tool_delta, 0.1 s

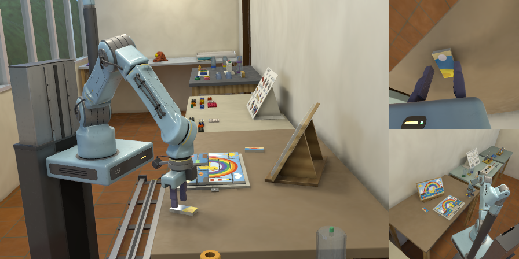R -57 498 1182, 0 100 0, 44 0 90, 41. Base. Camera 532, -1 25 97, 100 4 0

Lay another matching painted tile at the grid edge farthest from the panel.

R499500510 B500500500
